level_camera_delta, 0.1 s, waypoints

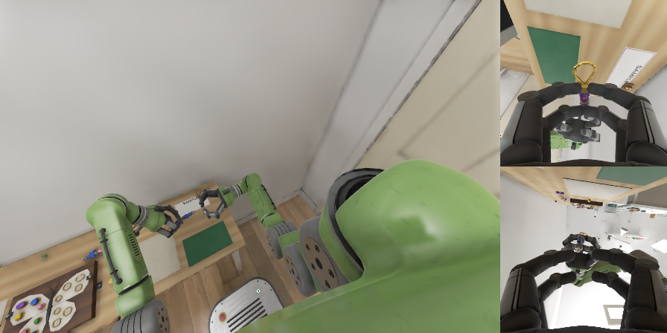R -204 648 314, -85 1 -53, 53 13 -84, 22, tips 18 -19 131, 18 19 131, -18 19 130, -18 -19 131. L -292 656 263, 39 89 23, -58 5 81, 6, tips 18 12 131, 18 -10 131, -18 -6 129, -18 6 129. Base. Camera 797, 0 76 65, 100 0 0

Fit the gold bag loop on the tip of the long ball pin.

R501500500502501502501t500500500i500500500m500499500r500501500 L505505504503506503494t500490494i500514491m500511492r500489492 B500500500
